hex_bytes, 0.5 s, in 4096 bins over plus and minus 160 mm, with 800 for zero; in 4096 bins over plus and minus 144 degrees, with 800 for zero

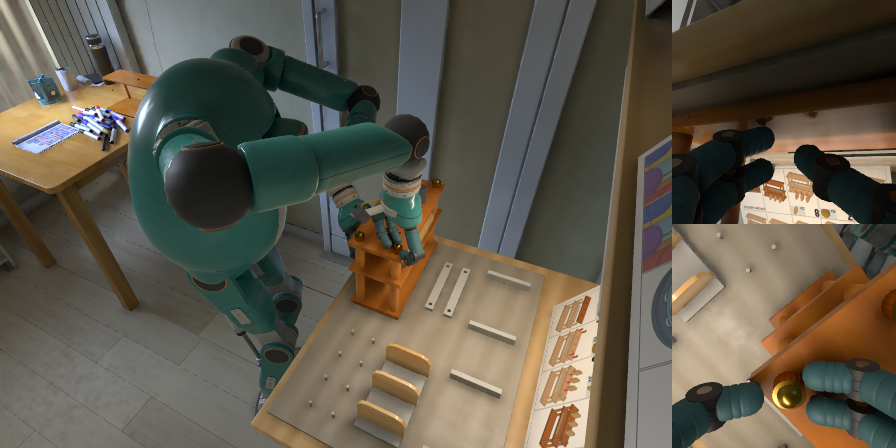R 86 563 560, 1 100 1, -42 -1 91, 22, tips 0 -20 129, 12 18 130, -12 20 131. L 65 710 680, 44 61 -66, 83 0 56, 12, tips 0 15 145, 12 -14 146, -12 -14 147. Base. Camera 753, -3 66 75, 100 5 0

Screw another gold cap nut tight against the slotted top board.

7E78057F88018044D4D088007FB80C800800800800800800800800800800800800E3E800800800800800800800800800800800800
